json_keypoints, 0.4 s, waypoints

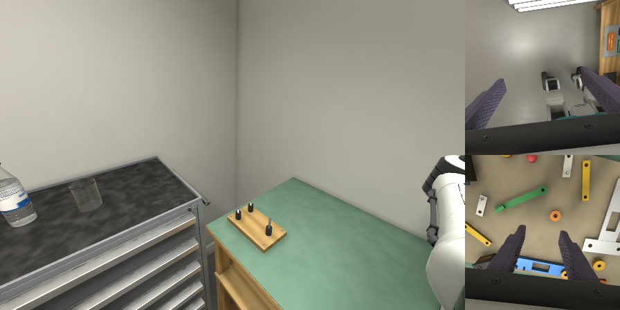R -155 -699 81, 0 1 -100, -100 -6 0, 56. L 409 163 316, 0 0 -100, 0 -100 0, 128. Base. Head -40 25. Camera 141 -59 556, 70 -58 -42, -64 -77 0
{"right": {"points": [-155.3, -699.9, 200.9, -117.0, -696.7, 81.0, -193.3, -701.0, 80.8]}, "left": {"points": [409.3, 163.5, 436.2, 409.3, 89.3, 316.4, 409.1, 237.3, 316.1]}, "base": [0.0, 0.0, 0.000], "head": [-0.696, 0.437]}

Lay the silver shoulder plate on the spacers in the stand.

{"right": {"points": [-260.1, -727.5, 195.4, -222.5, -724.7, 75.2, -298.8, -729.7, 75.5]}, "left": {"points": [409.2, 163.4, 436.3, 409.3, 89.4, 316.3, 409.1, 237.4, 316.2]}, "base": [-0.1, 0.0, 0.000]}
